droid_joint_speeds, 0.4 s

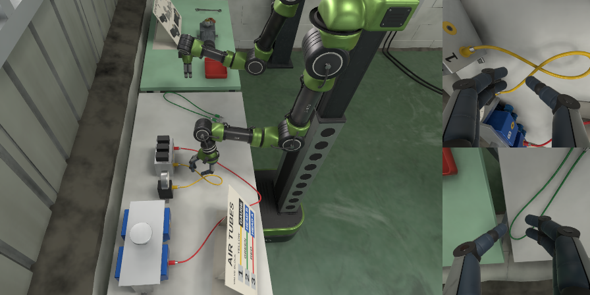R joints 12 8 97 -39 -93 -108, 503 -380 1024, 0 0 -100, 0 100 0, 28, tips 0 -23 146, 12 22 146, -12 22 147. L joints -7 -4 99 -16 -112 -17, 458 212 951, 37 4 -93, -85 42 -32, 28, tips 0 23 145, 12 -22 146, -12 -21 146. Torso joints 822. Base. Camera 447 934 2057, -7 -61 -79, -100 6 4

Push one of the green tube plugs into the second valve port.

[0.00, 0.00, 0.00, 0.00, 0.00, 0.00, 0.79, 0.000, 0.000, 0.000, 0.000, 0.000, 0.000, 0.000, 0.000, 0.000, -0.42, 0.08, -0.09, 1.05, 0.02, 1.72, 0.78, 0.000, 0.000, 0.000, 0.000, 0.000, 0.000, 0.000, 0.000, 0.000, 0.000, 0.000, 0.000, 0.000]
